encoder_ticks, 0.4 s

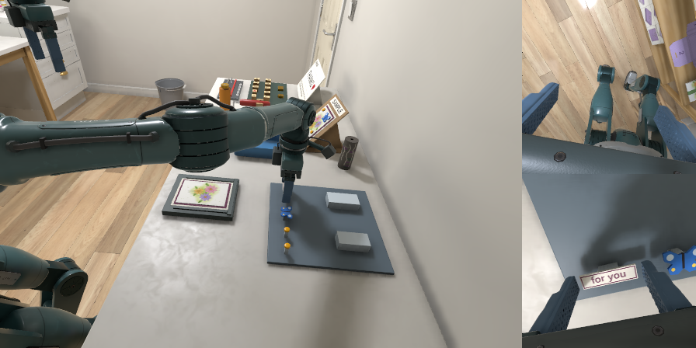R joints 91 37 -110 46 -76 77 -119, 601 -380 41, -1 -1 -100, -80 -60 1, 72. L joints 114 47 -80 123 -61 104 -99, 319 162 282, 0 0 -100, 0 -100 0, 110. Torso joints 391. Base. Camera 85 -688 524, 64 49 -60, 65 -76 7
3083,2466,798,2576,1182,2928,691,72,3340,2588,1143,3446,1357,3227,916,110,391,0,0,2048

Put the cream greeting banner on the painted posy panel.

3083,2466,798,2575,1181,2927,690,69,3340,2587,1143,3445,1357,3227,916,110,391,0,0,2048
